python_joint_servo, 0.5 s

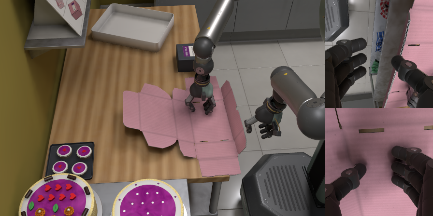R joints 81 10 -108 73 -69 -3 -29, 547 -44 840, 0 -1 -100, -100 -6 0, 35, tips 0 -27 145, 23 26 147, 0 25 146, -23 25 146. L joints 91 42 -119 137 -59 -31 -2, 362 142 905, 20 -14 -97, 98 5 20, 34, tips 0 27 145, 23 -25 146, 0 -25 147, -23 -25 147. Torso joints 804. Base. Camera 736 1036 1992, -2 -69 -73, -100 5 -2
right.servo_j([1.416, 0.177, -1.888, 1.279, -1.203, -0.053, -0.509])
right.gripper.move(0.035)
right.move_thumb(0.000, -0.027, 0.145)
right.move_index(0.023, 0.026, 0.147)
right.move_middle(0.000, 0.025, 0.146)
right.move_ring(-0.023, 0.025, 0.146)
left.servo_j([1.594, 0.738, -2.086, 2.387, -1.034, -0.547, -0.030])
left.gripper.move(0.034)
left.move_thumb(0.000, 0.027, 0.145)
left.move_index(0.023, -0.025, 0.146)
left.move_middle(0.000, -0.025, 0.147)
left.move_ring(-0.023, -0.025, 0.147)
torso.move(0.804)
base.move(0.000, 0.000, 0.000)

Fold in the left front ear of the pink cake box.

right.servo_j([1.397, 0.174, -1.900, 1.266, -1.177, -0.070, -0.516])
right.gripper.move(0.033)
right.move_thumb(0.000, -0.025, 0.145)
right.move_index(0.023, 0.023, 0.147)
right.move_middle(0.000, 0.026, 0.147)
right.move_ring(-0.023, 0.026, 0.147)
left.servo_j([1.208, 1.129, -2.159, 2.311, -0.157, -0.723, -0.982])
left.gripper.move(0.035)
left.move_ring(-0.023, -0.025, 0.146)
torso.move(0.803)
